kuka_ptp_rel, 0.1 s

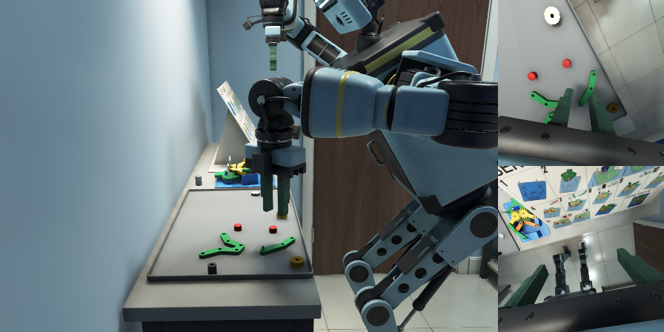R joints 159 40 -88 107 -53 105 -107, 397 -170 1145, 0 0 -100, 0 -100 0, 110. L joints 138 88 -103 115 93 -93 -104, 400 467 900, -1 0 -100, -75 66 0, 27. Torso joints 354. Base. Camera 406 1185 1181, 6 -96 -27, -100 -5 -3

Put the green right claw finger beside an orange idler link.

L: PTP_REL {A1 -1.46, A2 0.57, A3 -0.68, A4 -0.72, A5 -0.87, A6 1.83, A7 -5.61}
